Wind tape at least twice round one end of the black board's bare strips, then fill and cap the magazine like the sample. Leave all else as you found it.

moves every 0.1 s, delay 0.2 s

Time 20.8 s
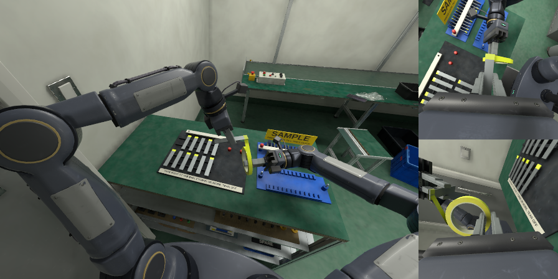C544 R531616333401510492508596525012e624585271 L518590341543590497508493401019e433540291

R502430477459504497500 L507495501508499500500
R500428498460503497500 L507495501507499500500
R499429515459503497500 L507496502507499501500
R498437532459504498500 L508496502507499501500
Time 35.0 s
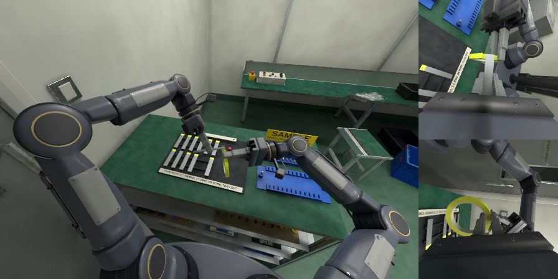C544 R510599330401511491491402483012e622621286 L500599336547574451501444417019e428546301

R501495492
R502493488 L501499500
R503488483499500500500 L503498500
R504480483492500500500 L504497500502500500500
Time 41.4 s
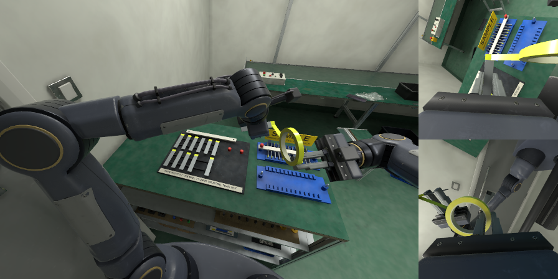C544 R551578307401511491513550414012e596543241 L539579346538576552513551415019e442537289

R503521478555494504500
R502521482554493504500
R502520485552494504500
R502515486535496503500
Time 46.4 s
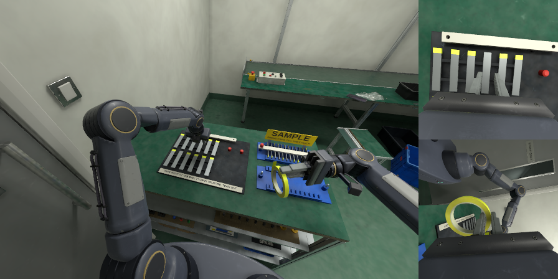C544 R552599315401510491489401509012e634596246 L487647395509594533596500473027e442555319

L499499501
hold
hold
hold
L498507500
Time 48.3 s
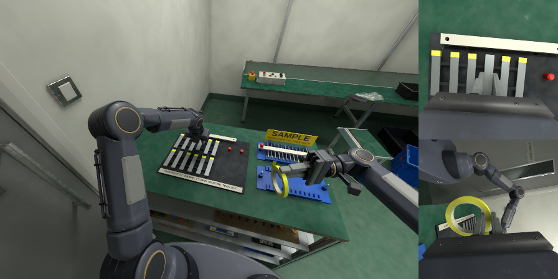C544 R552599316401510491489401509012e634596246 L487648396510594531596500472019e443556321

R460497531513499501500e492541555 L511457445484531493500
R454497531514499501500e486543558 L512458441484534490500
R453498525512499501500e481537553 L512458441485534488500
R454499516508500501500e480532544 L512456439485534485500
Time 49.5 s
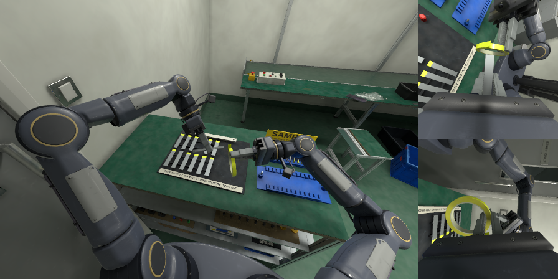C544 R516600332401511491491402483012e623624284 L499600339546576454506446416019e424549304

L500498497
hold
hold
hold
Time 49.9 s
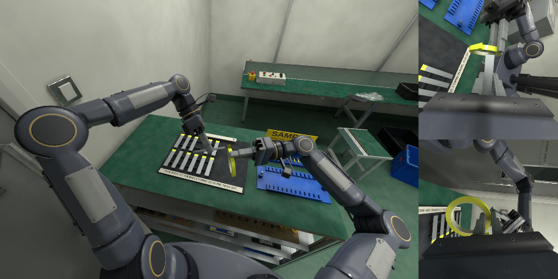C544 R516600332401511491491402484012e623624284 L500599337547574452502444417019e423550304

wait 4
R490499497 L500499498500501500500
R482498496 L500498498
R482497495
R490496496
R496496494
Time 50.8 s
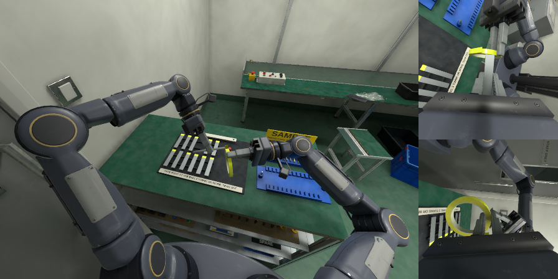C544 R512600331401511491491402483012e622623285 L500599337546574451502444417019e423550304

R499495493
R500495493
R501495492
R502493487 L501499499
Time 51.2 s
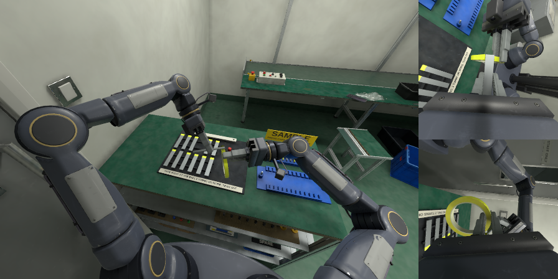C544 R509599329401511491491402483012e622622286 L500599337546574451502444417019e424550304

R503488483499500500500 L503498500
R504480483492500500500 L505497500502500501500
R504471487484501499500 L505496500503500501500
R503461497473503498500 L506496500505499500500
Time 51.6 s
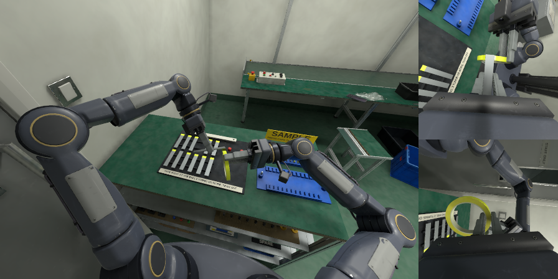C544 R510595325401511491491402484012e623620283 L500599337546574451502444417019e424550304

R502453508465504497500 L507496500506499500500
R501452524460504496500 L508495500507499500500
R500459538460504496500 L508495501507499501500
R500469551459504497500 L508495502507499501500
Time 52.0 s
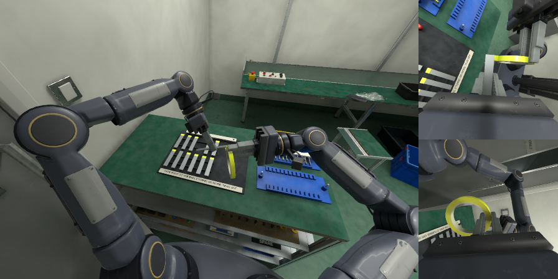C544 R512580324401511491488403520012e624605281 L503598337546577456503450414019e425549303

R501481558459505497500 L508495501507500500500
R503498561459505497500 L508495501508500500500
R504512561459505496500 L507495500508499501500
R506529556459505496500 L508495500507499501500
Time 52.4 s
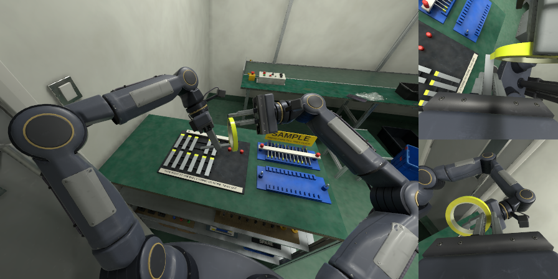C544 R512568340401511490485426565012e613589290 L506596338546581464504457410019e426547301

R509542548459506496500 L508495500507499501500
R512555534459506496500 L508496501507499500500
R514561519459505496500 L508495500507499500500
R515565502459505496500 L509495500507500501500
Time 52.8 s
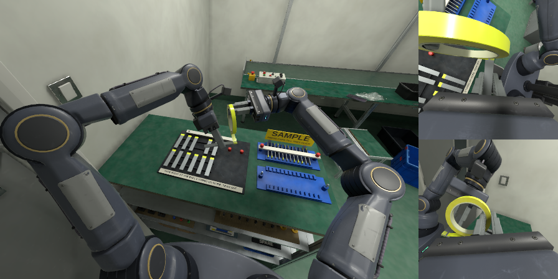C544 R515578366401510490488483598012e602590301 L510594339545585474506468405019e428545299

R517563485460504496500 L508495500507500501500
R519558467459504495500 L509495500508499500500
R519548453459504495500 L508494500508499500500
R518532441460504496500e536492456 L508494500507499500500
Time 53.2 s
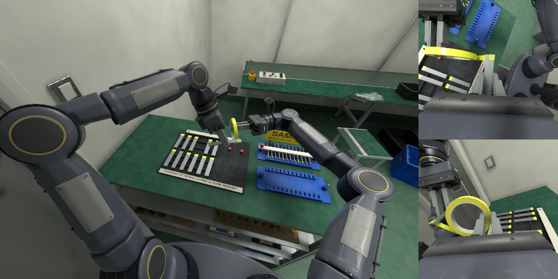C544 R521604369401510491496541591012e606598300 L513592340544588483507478403019e429544297

R517519433460504496500 L508495501507499501500
R515499429460504496500 L508495501507499500500
R513481429459503496500 L507494501507499500500
R510462436459503496500 L507494501507499500500
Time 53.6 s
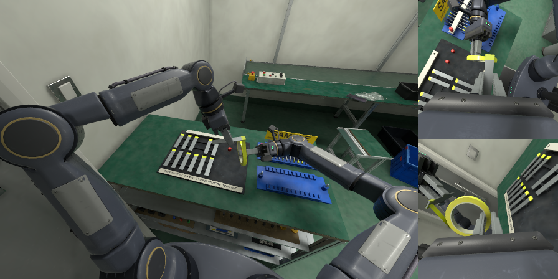C544 R528619347401510492504585553012e620595283 L517590340544590493508488401019e430542295

R507448445459503496500 L508495502508499501500
R504437462459503497500 L507495502508499501500
R502431478459503497500 L507495501507499500500
R500427498460503497500 L507495501507499500500
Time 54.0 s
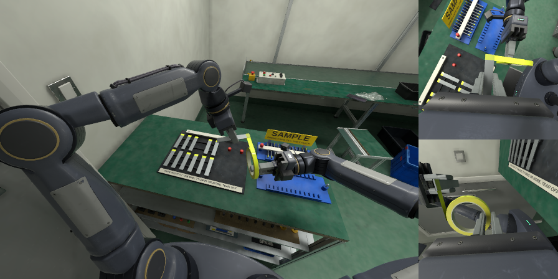C544 R533606321401511492512599496012e621571259 L520589341543590503509498400019e431541294

R498429514460504497500e476476498 L507496502507499501500
R498437531459504498500 L508496501507499501500
R499448544459505498500 L508496501507499501500
R500464555459505497500 L508495501508499501500
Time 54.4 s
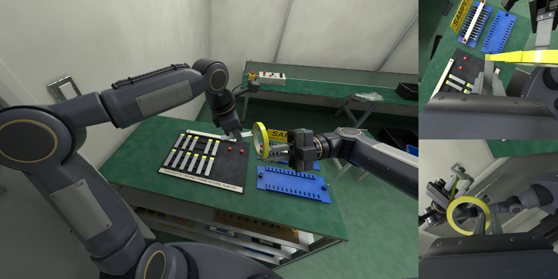C544 R534578319401512491515580441012e608553250 L524587342542590512510509401019e433540293

R501480560459505497500 L507495501508500501500
R502500560458505497500 L508495500507500500500
R504517554459506497500 L508495500507499500500
R507532544459506496500 L507495500507499501500
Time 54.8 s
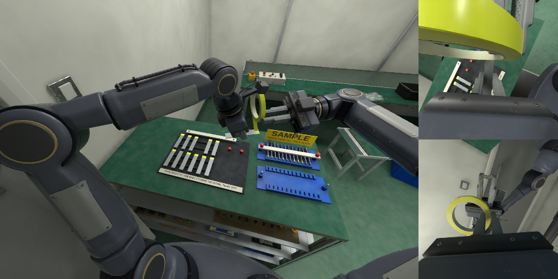C544 R534563337401511490514539409012e605557268 L527585343541589521511518402019e434540293

R510541532459505496500 L508495500507500501500
R512547514459505496500 L508495500507500501500
R513549498460505496500 L508495500507499500500
R515546480459505496500 L508494500507499500500
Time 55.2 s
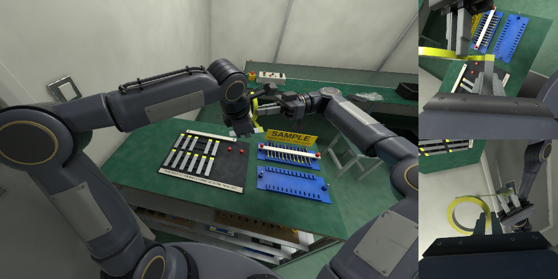C544 R538574359401511490507473404012e601566286 L530583344540586532512529405019e436539292

R516538466459505496500 L507494500507499500500
R516523453459504496500e511483466 L507494501508499500500
R514509445459504496500 L507494500508500500500
R511491445462504496500 L507494500507500501500
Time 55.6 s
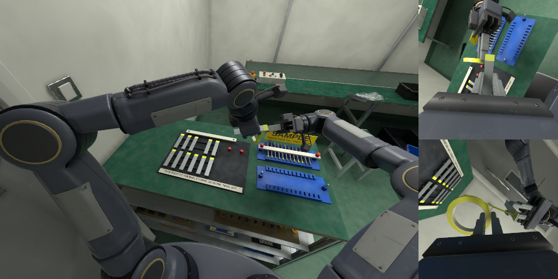C544 R543593353401510491498424435012e605567282 L534582344538583540513538409019e438539292

R509478448463503496500 L507495501506499500500
R507469459468502496500 L506496501506499500500
R504466469477501498500 L504497501505499500500
R501471481505499500500
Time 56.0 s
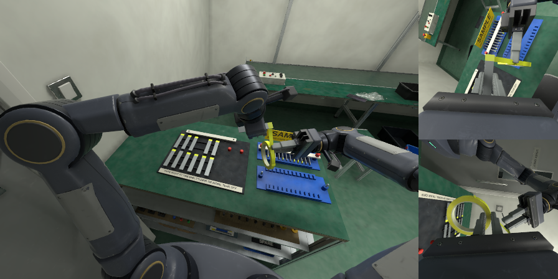C544 R549591332401510492491401486012e604554264 L537580345537579549513547413019e441538292

R499478488535496503500 L500498500
R498483490551494505500
R499485488554493505500
R499488485553494505500
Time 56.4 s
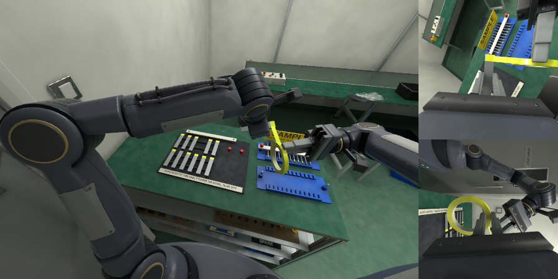C544 R550580323401511491490402483012e599547254 L539579346537577552514551415019e442538293

R499491483553494505500
R500494481554494505500e499497484
R501497481553494504500
R501503481552493504500
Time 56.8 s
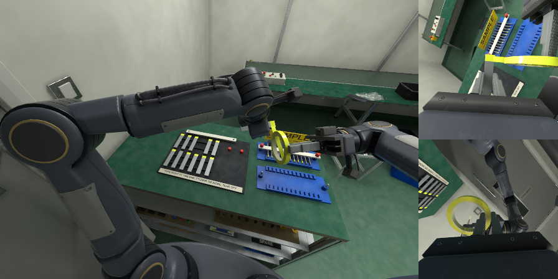C544 R550575317401510491501442419012e598545248 L539579345537577552514551415019e442538292

R500505481552493504500
R501508483553493505500
R502510484554494505500
R503515480554493505500
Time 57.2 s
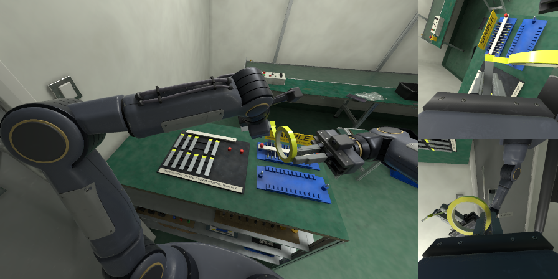C544 R551576310401510491510513401012e596544242 L539579345537577552513551415019e442538293

R503518476554493504500
R503520476555493504500
R503521478554494505500
R503521482554493505500
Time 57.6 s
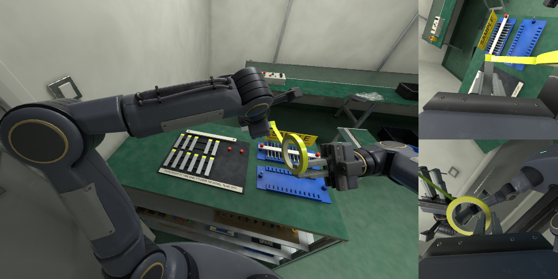C544 R552582303401510491514578439012e595543239 L539579345537577552513551415019e442538292

R503520485551494504500e507504496
R502514486534496503500
R501509484517498501500
R500503489505499500500
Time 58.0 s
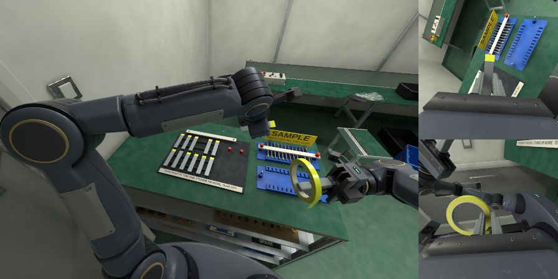C544 R554589296401510490510599500012e595543237 L539579346537577552514551415019e442538293

hold
hold
hold
hold
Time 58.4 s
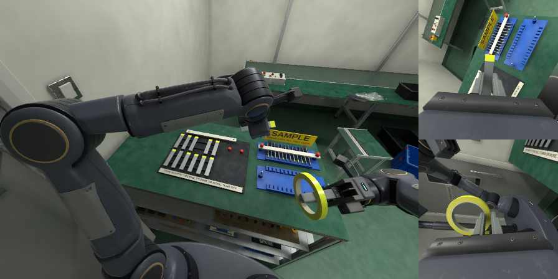C544 R555593292401510490508597524012e595542235 L539579346537577552514551415019e442538293

hold
R498499499
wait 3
R493507507493502493500 L492508506498497499500
R487517516484504485500 L485517513495492498500
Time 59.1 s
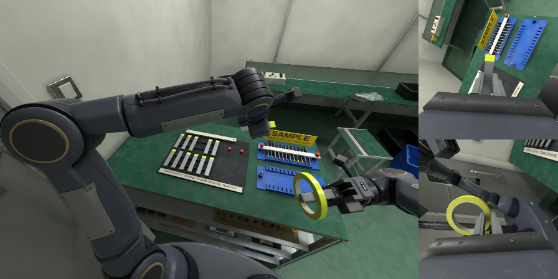C544 R554593292401510490508597524012e594542235 L539579346537577552514551415019e442538293

R480527527474508476500 L475529523492487496500
R476534534467512470500 L469537529489483494500
R475536537466517467500 L466540532488481493500
R475537538467521466500 L466541532488480494500
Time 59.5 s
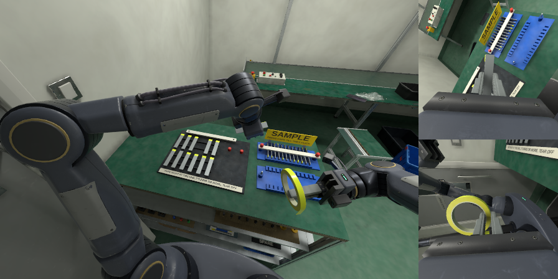C544 R551597296403522491522597509012e595542237 L535583349535579551521547414019e440538293

R478534537471524468500 L467539530490480495500e496508515
R478533537473527469500 L467539530491480496500
R479533537477530470500 L468538530491480496500
R479532536480532470500 L469538530491481496500
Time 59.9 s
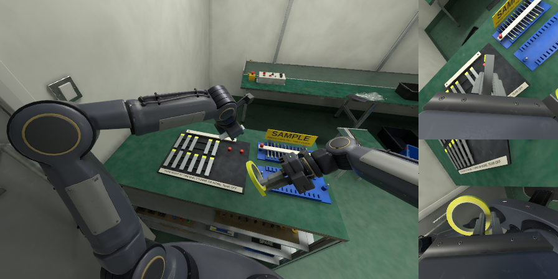C544 R540614313424564492559564450012e596544247 L520603364527585546551528418019e438541297

R480532536483535470500 L468538531491480495500
R480532537487537470500 L467539531492479496500
R480532536491538471500 L467539531492478496500
R481532535494537472500 L466541532492478497500
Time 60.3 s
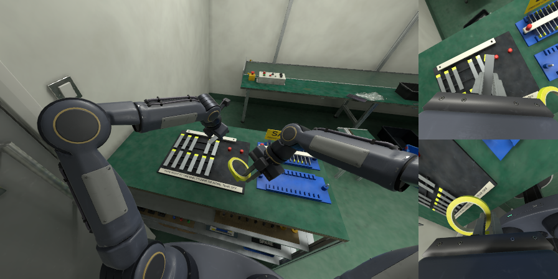C544 R531628328455589495545518413012e589545266 L507619377520589541573514434019e437545305

R485530528497531476500 L467541531493479497500
R491526518500520484500 L473537527494481498500
R496523509501512491500 L479531520496485498500
R500521504501507496500e490509515 L488523511498491499500
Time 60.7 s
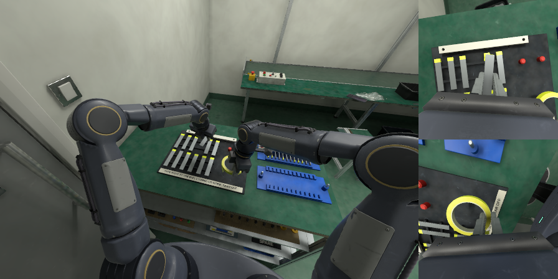C544 R524641342491600499500499400012e569547284 L494636390513593535591503458019e439552314

R500520501500504498500 L494518504499496500500
R500520500 L498516502500498500500
R500516500500500499518 L499515501500499500500
R501508499 L500515499
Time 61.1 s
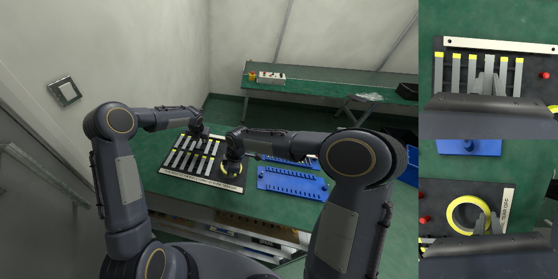C544 R523651345500600500488500401012e562551290 L487648397510594533596500472019e440557321

L500512499500500500510
L500506498500500500508
hold
L501499499
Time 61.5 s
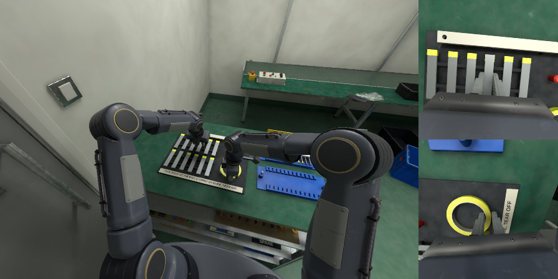C544 R523655345500600500488500401023e561552292 L487654397509594533596500473019e441560323

L501499499
hold
L500494499
L500483498
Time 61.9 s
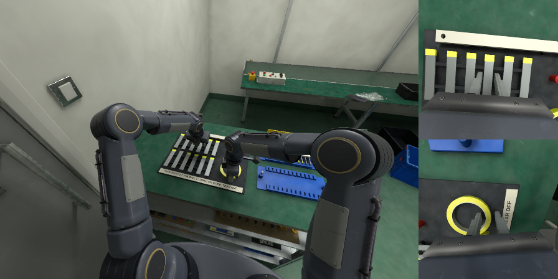C544 R523655345500600500488500401030e561552292 L487655397509594533596500473027e441560323

R500494499 L495475494e491492489
R500485499 L484474485e484486481
R500478499 L471481474e478482473
R500478498 L461492464e474480467
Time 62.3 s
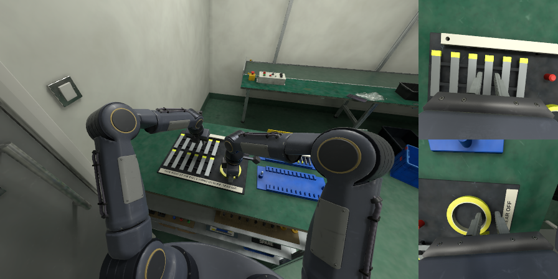C544 R523654345500600500488500401030e561552292 L486649396509594533596500473027e439558321

R500483499 L456502460
R500489499 L457506462
R501494499500500500505 L464505467
L475503476
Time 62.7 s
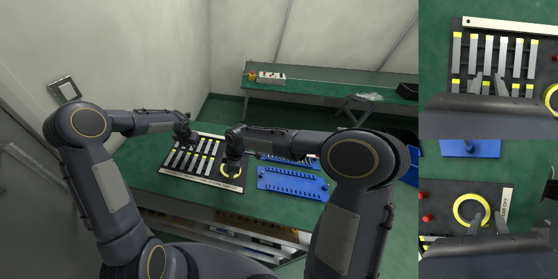C544 R523646345500600500488500401030e562549289 L472645384509594533596500473027e430550308

R502499500 L485502485
L492501492
L496500496
L498499497
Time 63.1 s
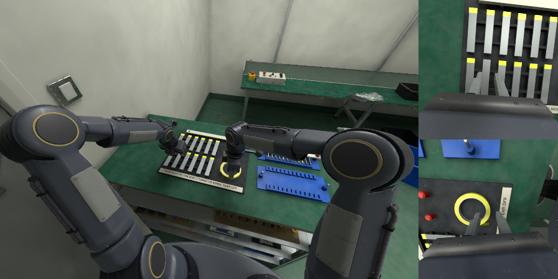C544 R523645345500600500488500401035e562549289 L460647374509594533596500473027e425546298

L499499497
L500499498
hold
hold
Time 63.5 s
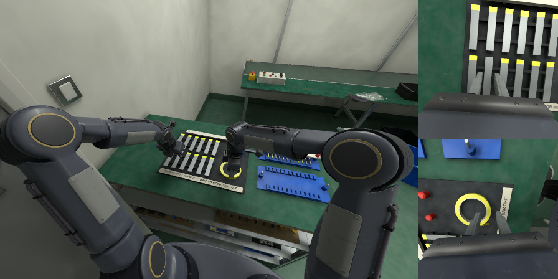C544 R523645345500600500488500401035e562549288 L459647373509594533596500473027e424545297

hold
hold
R502499498 L502499499
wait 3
R500507499 L500507498
